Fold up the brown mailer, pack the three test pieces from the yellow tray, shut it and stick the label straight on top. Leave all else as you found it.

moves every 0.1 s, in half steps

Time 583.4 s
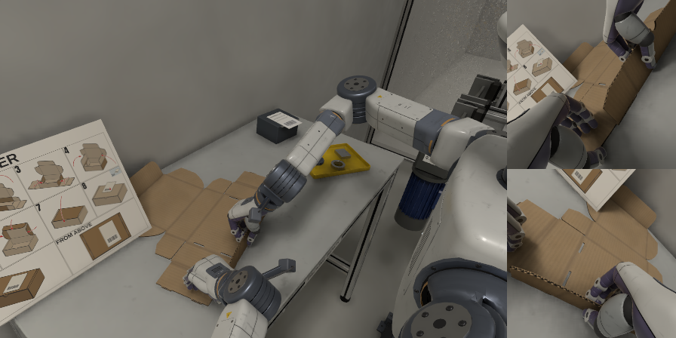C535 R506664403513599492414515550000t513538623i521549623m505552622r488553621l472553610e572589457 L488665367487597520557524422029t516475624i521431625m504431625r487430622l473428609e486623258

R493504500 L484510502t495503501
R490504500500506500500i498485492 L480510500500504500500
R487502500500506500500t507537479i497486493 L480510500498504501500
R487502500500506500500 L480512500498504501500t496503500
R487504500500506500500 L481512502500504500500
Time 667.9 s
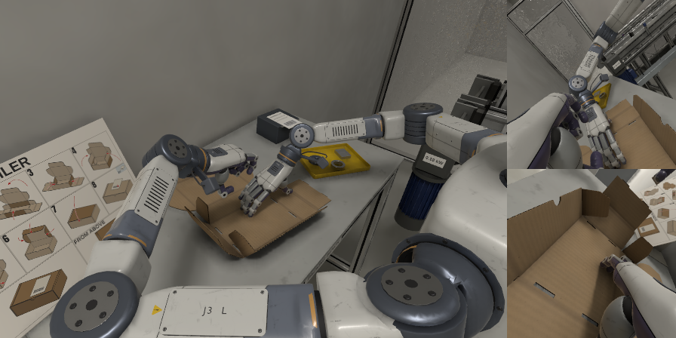C535 R524670444497600501424498435096t514463605i522630606m504631608r488631604l469625583e620604458 L501627414533590529431543442029t516483607i516423607m506456574r490460566l478461559e461602309

R508538504t501499499 L510510510477454510500t499508512i499490516
R512522506504500485500 L514510512471444512500t500510515
R514502509499500488500 L514510512471444512500
R518476517495500494500e512476506 L515510514471444512500t499503505i500498502
R523452520494500499500t500499500 L518508511472442513500
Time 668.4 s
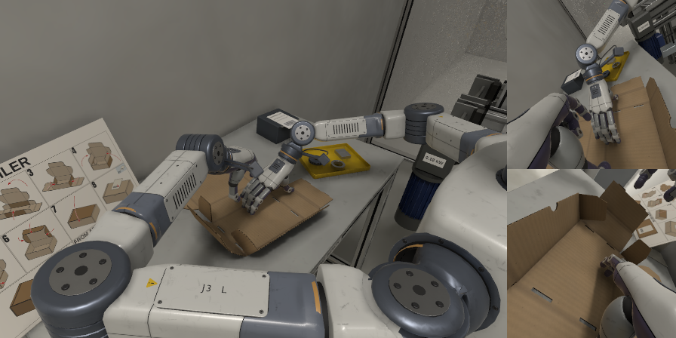C535 R526668445498600497424496435096t515463605i521630606m503617616r488631604l469625583e622603458 L504630416514598517461521410045t516494622i515412623m506456574r490460566l478461559e460586309

R525430524492500506500t500500501m500491503 L520506510472442513500t499502501
R530416523488500511500m501512495 L519508508472442513500
R534418515486498515500m501517492 L510530507480454510500e514478562
R539430495485498516500m501516492 L505558506488472507500e509504541
R547446469482496516500m500510494 L501584502494486502500e505530526
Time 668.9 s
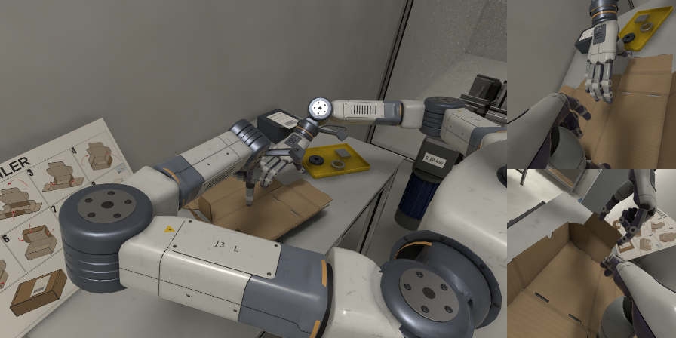C535 R533650449487598487426482435096t515463606i521630606m504625612r488631604l469625583e634599459 L507636417501600501499501400047t515496624i515411624m506456574r490460566l478461559e462578322

R553458447480494517500 L502594499
R557464437480494520500m500503498 L502598499
R561468434478494521500 L502598499
R561468434478494521500 L500586500
R557468437480492520500e572502479 L500570500
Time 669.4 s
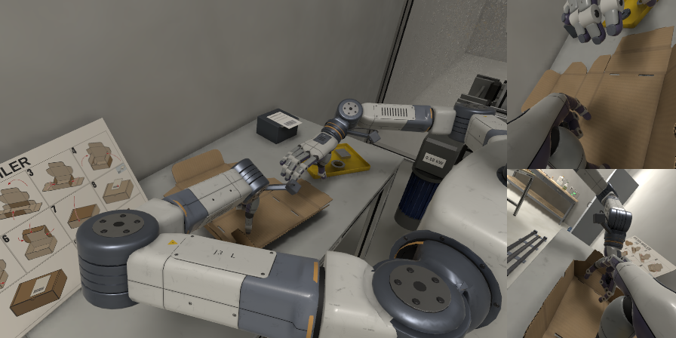C535 R547640433472591470435459437096t515463606i521630606m504630608r488631604l469625583e654601455 L507659417501600500501500400047t515496624i515411624m506456574r490460566l478461559e463591324

R538478454485494514500 L500552500e504526505
R518490477 L499538498
L500530500
L499534498498500501500t499499500
L498538497
